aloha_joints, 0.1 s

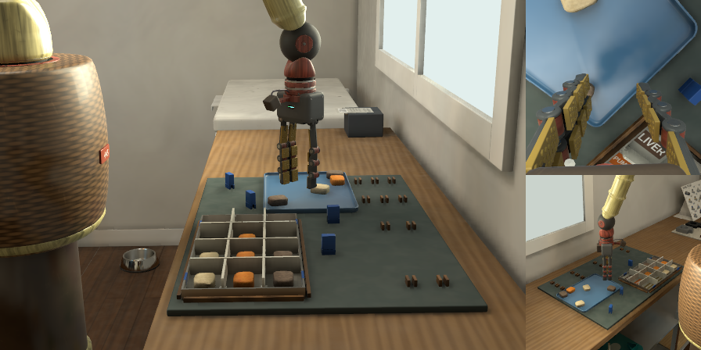R joints -9 36 41 79 -2 24 -36, 590 89 84, 0 -1 -100, 73 -68 1, 52. Torso joints 423. Camera 583 -1283 487, -5 96 -28, 100 5 -2
[-0.163, 0.625, 0.715, 1.387, -0.030, 0.416, -0.627, 0.39, 0.423]

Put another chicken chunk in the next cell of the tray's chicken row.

[-0.227, 0.674, 0.680, 1.323, -0.007, 0.459, -0.741, 0.39, 0.423]
